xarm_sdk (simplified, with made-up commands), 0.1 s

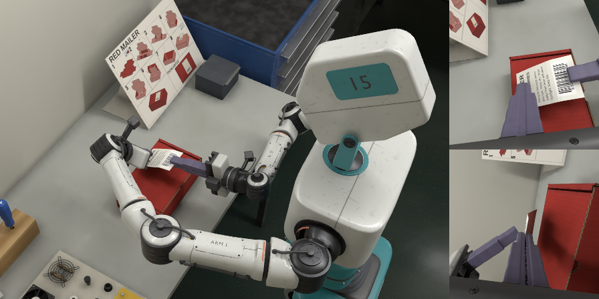R 515 -16 144, 98 0 -21, -21 0 -98, 0. L 600 2 147, 0 -64 -77, -100 0 0, 0. Base. Camera -9 868 1477, 25 -58 -78, -89 -46 6
right.set_servo_cartesian([514.7, -16.0, 143.5, -102.2, 0.2, -90.2])
right.set_gripper_position(1)
left.set_servo_cartesian([600.3, 2.4, 147.0, -180.0, -39.9, -90.1])
left.set_gripper_position(0)
base.move(0.0, 0.0, 0.0)

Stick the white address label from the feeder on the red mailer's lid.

right.set_servo_cartesian([510.8, -15.5, 136.0, -102.2, 0.2, -90.2])
right.set_gripper_position(0)
left.set_gripper_position(7)
